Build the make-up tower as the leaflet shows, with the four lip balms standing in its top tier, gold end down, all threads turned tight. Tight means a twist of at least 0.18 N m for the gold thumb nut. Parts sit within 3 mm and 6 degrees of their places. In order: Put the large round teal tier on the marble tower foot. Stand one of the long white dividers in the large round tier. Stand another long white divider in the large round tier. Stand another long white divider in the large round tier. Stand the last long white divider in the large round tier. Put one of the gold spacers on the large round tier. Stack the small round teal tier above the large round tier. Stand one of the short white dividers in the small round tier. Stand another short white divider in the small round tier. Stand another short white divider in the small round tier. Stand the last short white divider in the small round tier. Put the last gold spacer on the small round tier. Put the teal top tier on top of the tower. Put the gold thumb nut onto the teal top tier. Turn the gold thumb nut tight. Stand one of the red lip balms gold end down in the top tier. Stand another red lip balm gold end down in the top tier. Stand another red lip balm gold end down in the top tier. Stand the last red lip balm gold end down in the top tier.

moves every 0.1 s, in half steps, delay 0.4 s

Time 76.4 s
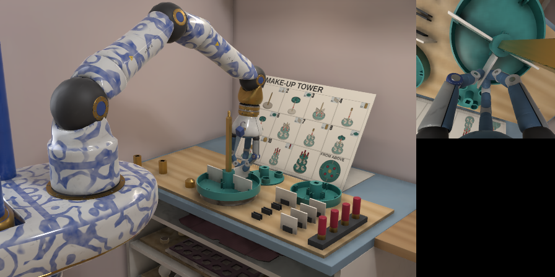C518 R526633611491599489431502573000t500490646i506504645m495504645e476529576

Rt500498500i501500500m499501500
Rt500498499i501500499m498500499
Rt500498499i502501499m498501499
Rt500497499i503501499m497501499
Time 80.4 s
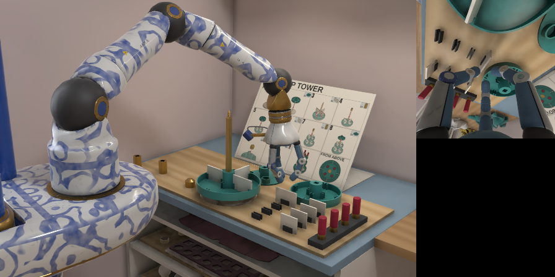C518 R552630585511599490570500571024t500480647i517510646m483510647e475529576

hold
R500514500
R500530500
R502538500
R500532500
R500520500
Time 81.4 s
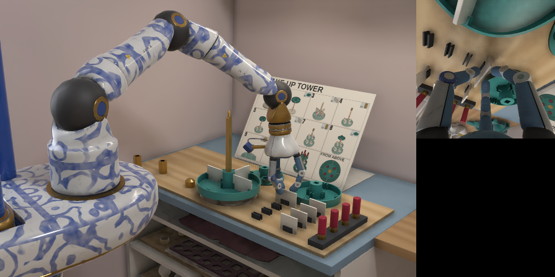C518 R552639585511599490570500571024t500480647i517510646m483510647e478534577

Rt500505500
Rt500505500i496498500m505497500
Rt500505500i496497500m505497500
Rt500505500i496497500m505497500
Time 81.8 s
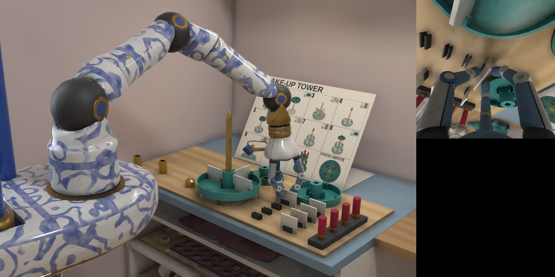C518 R552640585511599490570500571022t500481647i517510646m484510647e478534577

Rt500505500i496497500m505497500
Rt500500499i495497500m501499499
Ri495497500
Rt500500499i494497499
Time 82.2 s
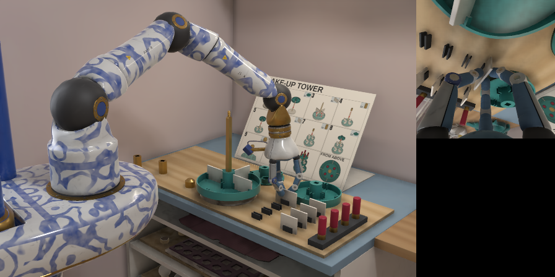C518 R552640585511599490570500571010t500487647i512507647m489506647e478534577

Ri498499499m502499499
Rt500511495i488493492m514492492
Rt500521488i478486482m524486482
Rt500527482i471482473m529482474
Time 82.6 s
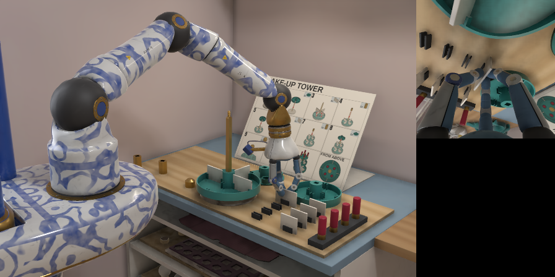C518 R552640585511599490570500571006t500487647i508505647m491506647e478534577

R500496500t500525483i472482474m528483474
R500484500t500524484i472483474m528483475
R498468500502498500500
R490452498502488500500
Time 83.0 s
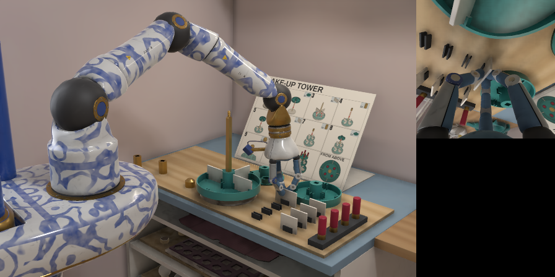C518 R552640585511599490570500571000t500490646i505504646m494504645e478534577

R482444496500478500500
R474448494498468500500
R470458494498462500500
R468464494500462500500e472452484
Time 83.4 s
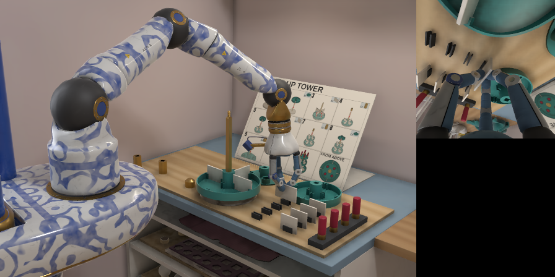C518 R552635585511599491569499572000t500490645i505504645m495504645e477532577

R464468494500462500500e472454482
R460470492500462500500e472452478
R456470492500462502500
R452472490498462502500
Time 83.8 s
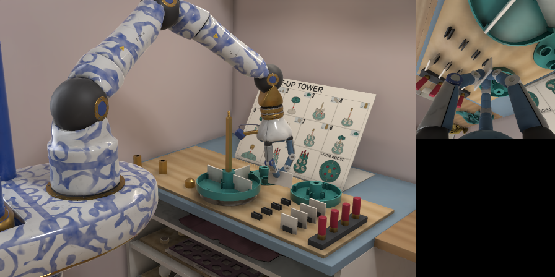C518 R546625583513599493550499586000t500490645i505504645m495504645e472520574

R444474489498462500500
R432474489500462500500
R424476489500462500500
R418484491498462502500
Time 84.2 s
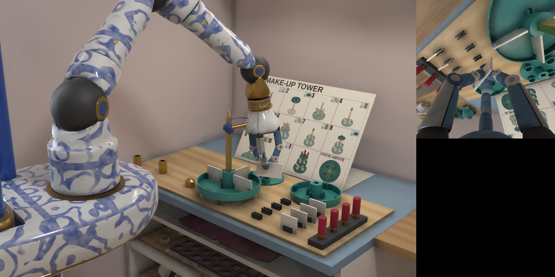C518 R538619582514599497525499597000t500490645i505504645m495504645e466510569

R418492495498462502500
R428500501498462500500
R440506509500462500500
R456512516500462502500
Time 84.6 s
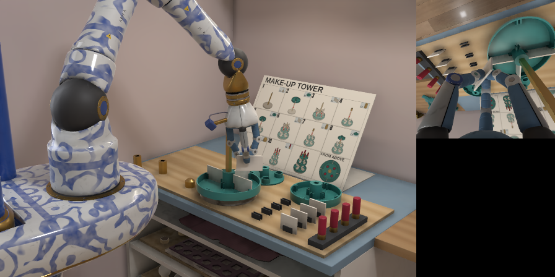C518 R524614580515599501497499600000t500490645i505504645m495504645e458498560

R466518518500462502500e502500500
R476522522500462502500
R480526524500462500500
R486530524500462500500
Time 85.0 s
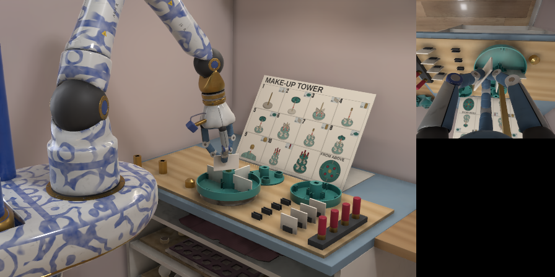C518 R509615581515599505470500595000t500490645i505504645m495504645e452492554

R488536524500464500500
R494536518500472500500
R496532512500482500500
R498518506
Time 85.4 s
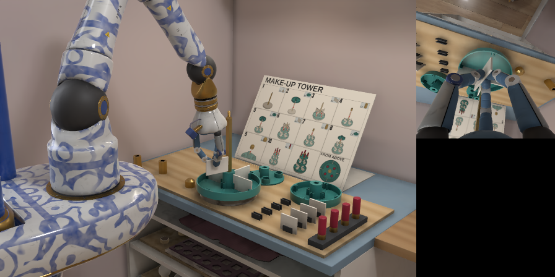C518 R504620586513599508445500583000t500490645i505504645m495504645e454493554

hold
R500500498
hold
hold
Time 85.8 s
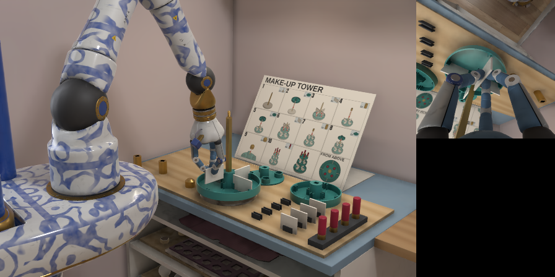C518 R503627590511599509431501572000t500490645i505504645m495504645e459496557

hold
R504506502
R508512504502500500500
R506512502
R502508500
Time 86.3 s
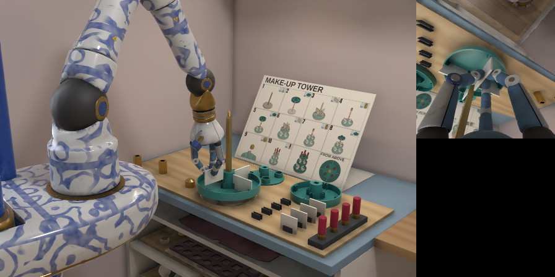C518 R503627589511599510431501572000t500490645i505504645m495504645e460497558

R500508500
R500510500
R500510500
R500510500
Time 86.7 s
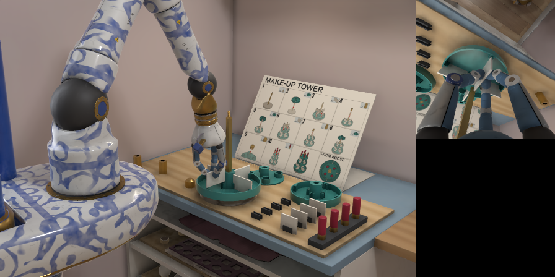C518 R504629590511599510431500572000t500490645i505504645m495504645e462498558

R500508500
hold
hold
hold
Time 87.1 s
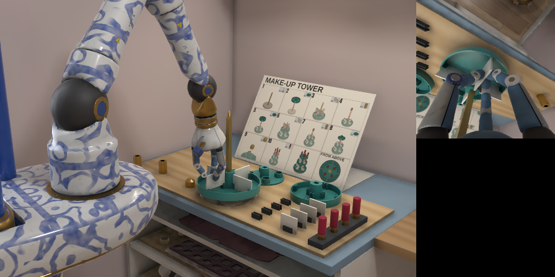C518 R504631590511599510431500572000t500490645i505504645m495504645e463499559

R500504500
R500510500
R500512498
R500510498t500518489i478486482m522487483
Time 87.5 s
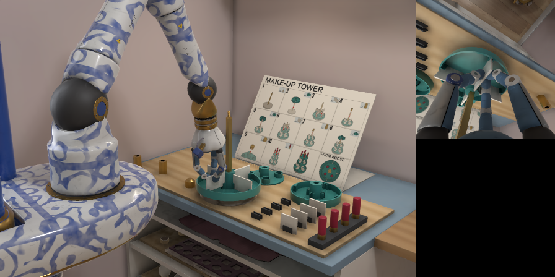C518 R504632590511599511431500572000t500490645i505504645m495504645e464500559

Rt500506497i492495495m508495495
Rt500499500i501500500m499500500
R500500500t500499500i501500500m499500500
Rt500499500i501501500m499501500
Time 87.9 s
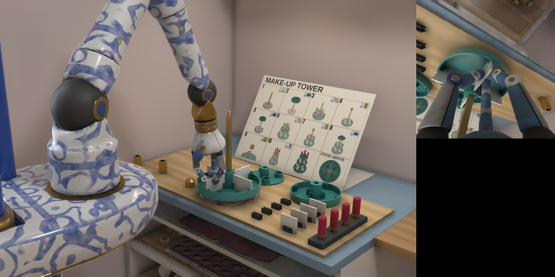C518 R504634590511599510431500572000t500490645i505504645m495504645e465501560

Rt500498499i502501499m498501499
Rt500497499i502501499m498501499
hold
hold
Rt500500501i504502501m496501501
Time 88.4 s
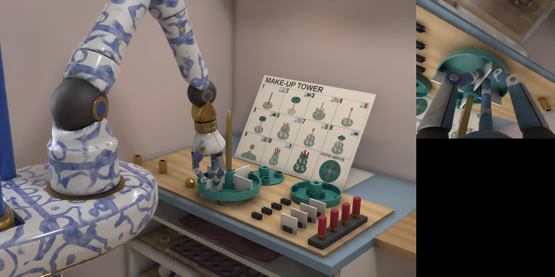C518 R504634590511599511431500572004t500488646i507505646m493506645e465501560

R500498500t500500501i505502501m496501502
R500484500m496501502
R498466502t500496501i505502501m495503502
R496446508502500502500t500491501i509504501m491505501
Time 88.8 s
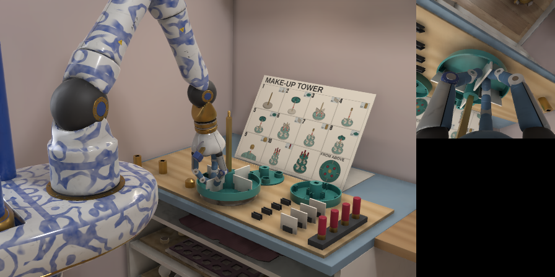C518 R504634590511599511431500572009t500485645i509506645m491506644e465501560

R492432518504500508500t500486500i512506500m487507500
R484436532508500514500t500489500e482472470
R476450548512500518500e496484478
R461470566516498522500i503502500e510496490
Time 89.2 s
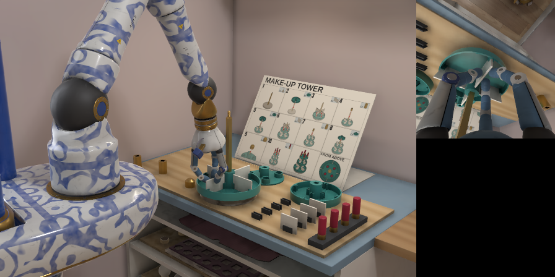C518 R504631590511599511431500572015t500484646i513508646m487508646e463499559

R451482580518498526500e518506500
R441492583518498526500
R437498585518500524500
R435508585518500524500
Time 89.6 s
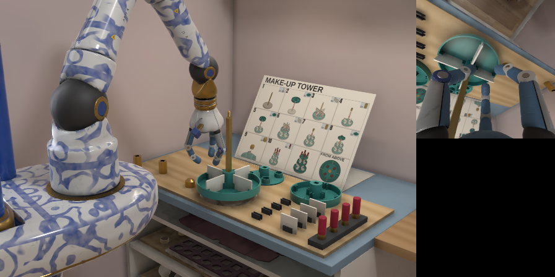C518 R500619596503599516431490572041t500471647i524514646m475514646e460493553

R435516583518500526500
R435528581520498526500
R437536577522498526500e548550530
R445546568520500526500e552560530
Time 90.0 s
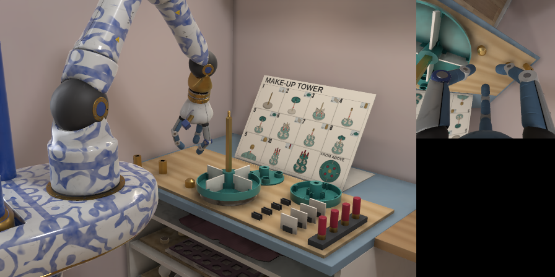C518 R488616614486595527434470569043t500470647i525515646m474515646e463496555

R455552556518500522500e554564528
R472548534512500514500
R486538516508502508500
R496522504
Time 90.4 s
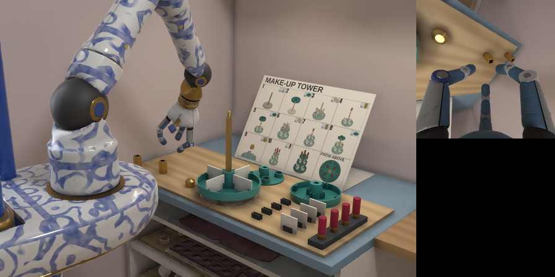C518 R474621631469587539440451563043t500470647i525515646m474515646e470504561

R500508500
hold
hold
hold
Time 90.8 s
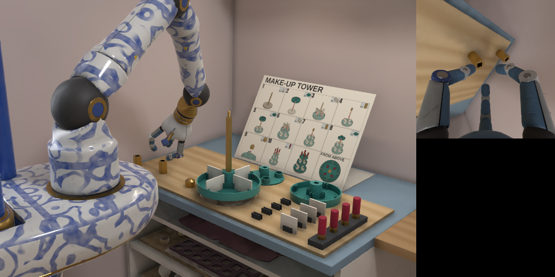C518 R467630639460579546447439559043t500470647i525515646m474515646e478514565

R500514500500498500500
R500526502
R500536502500498500500
R502538500
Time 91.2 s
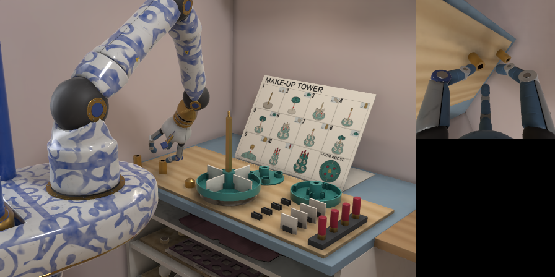C518 R467631639460579546447438559043t500470647i525515646m474515646e479515565

R500536498
R500528500
R500514500
hold
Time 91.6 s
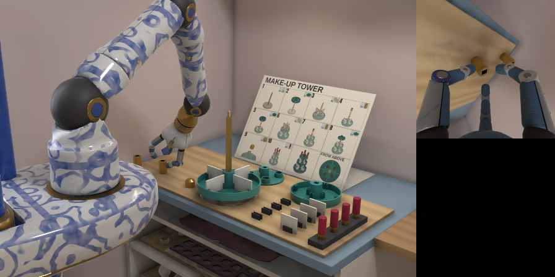C518 R467637640459579546446438558043t500470647i525515646m474515646e481519567

hold
Rt500503500i498499500m502499500
Rt500509500i493496500m507496500
Rt500504500i497498500m503498500
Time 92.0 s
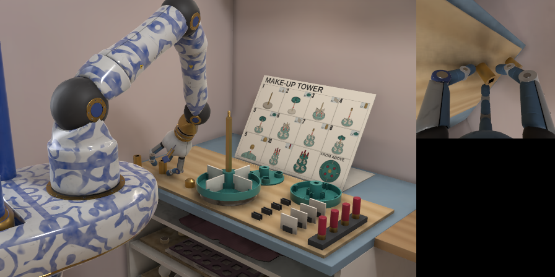C518 R468642640459579546446438558043t500470647i525515646m474515646e484524568

Rt500507497i490494496m510494496
Rt500502500i499499500m502499500
Rt500504501i497498501m503498501
R500500500i503502501m498502501
Rt500501499i497499499m503499499
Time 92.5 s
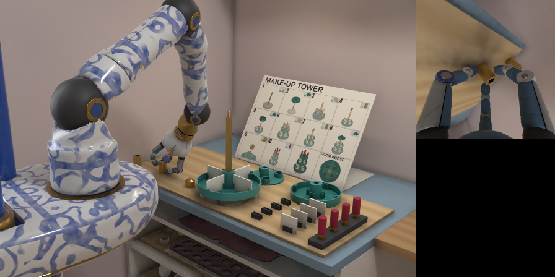C518 R467642640459579546446439558033t500477647i521512646m478512647e484524568

Rt500510494i485492492m515492492
Rt500518489i475486485m525486485
Rt500520489i472485482m528485482
Rt500518490i471485480m530485480
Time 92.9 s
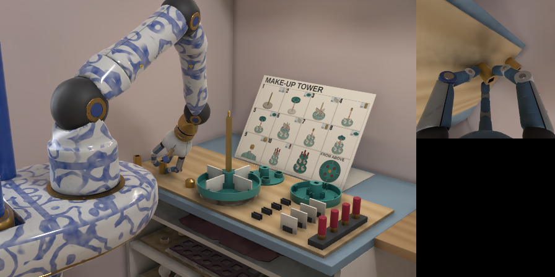C518 R467642640459579546446438558028t500480647i520511647m480511647e484524568

R500498500
R500484500t500515491i471487480m530487480
R502468498t500514492i471487481m529488481
R514446488498504498500i471488481m529489481
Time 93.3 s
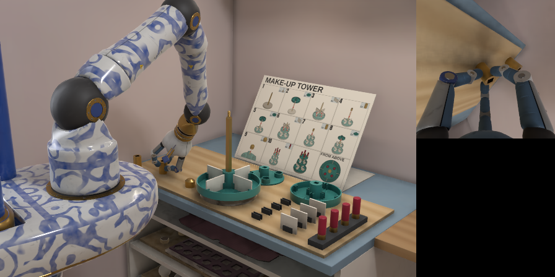C518 R468642639459579546446439558020t500486643i518508645m482508645e484524568

R526428476498508498500
R536416466498510498500e472428458
R544414460496512498500t500513493i471489482m529490482e468428454
R548414456496514498500e466432450
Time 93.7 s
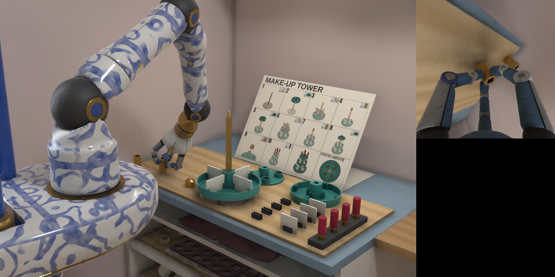C518 R468639639459579546446439558018t500487643i518508645m483507645e483521567

R552416454496516498500
R550416454496516498500
R550414456496514498500t500512494m529491482
R550414456496514498500
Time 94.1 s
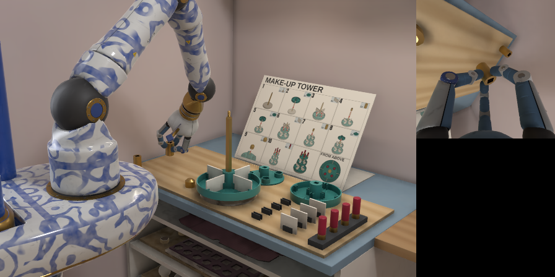C518 R475622633464580547450441563018t500487643i518508645m483507645e478507559

R548414458496514500500
R548412458496514500500t500511494i471490482m529492482
R548414458494514498500i472490483
R552418454494516498500t500510495i473491484m529493483
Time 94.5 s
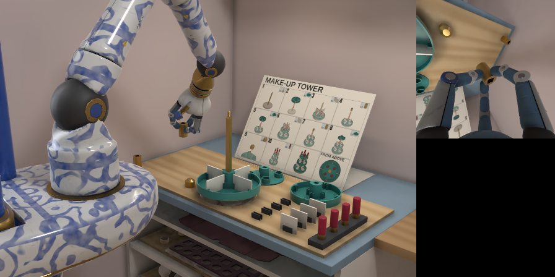C518 R485605624471582549456443569018t500487643i518508645m483507645e471495547

R556426453494516498500m528493483
R562440447496516498500
R567458445496518498500t500509495
R560484451496516500500i473492484m527493484
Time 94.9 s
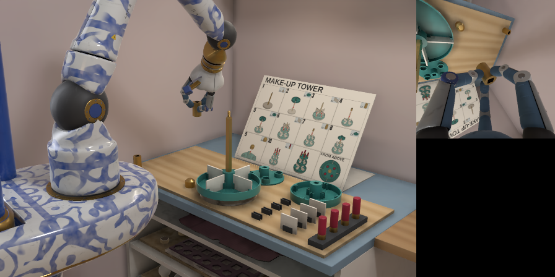C518 R496587615477584550463445575018t500487643i518508645m483507645e463487537

R548508458496512500500t500508496
R530522474496508500500i473492485
R516524486i473492484m528493483
R504516496t500507496
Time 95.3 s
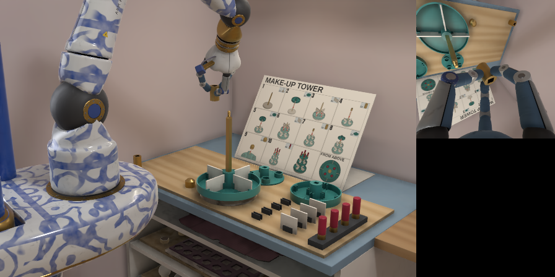C518 R508574604485586549472448581018t500487643i518508645m483508645e460483530

Rm527494484
Rt500507497i473493485
Ri472492484m528494484
Ri471491483m529493483
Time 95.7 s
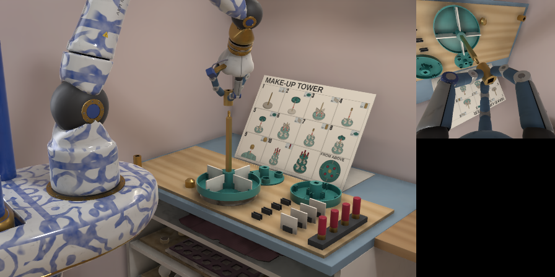C518 R515577598487587548477450584018t500487643i518508645m483508645e463484529

Ri473492484m528494484
Rt500506497i473493485m527495485
hold
R500502500t500505497i474494485m526496485
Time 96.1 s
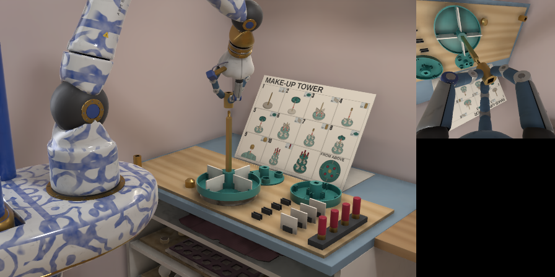C518 R515578597488587548477450584019t500487643i518508645m483508645e463484530

R502508498500502500500t500505498
R504518496500504502500t500504498m526496486
R502522498t500505498i472493483m529494483
R500524500i472493484m528494483
R500524500t500504498i473494485m528495484
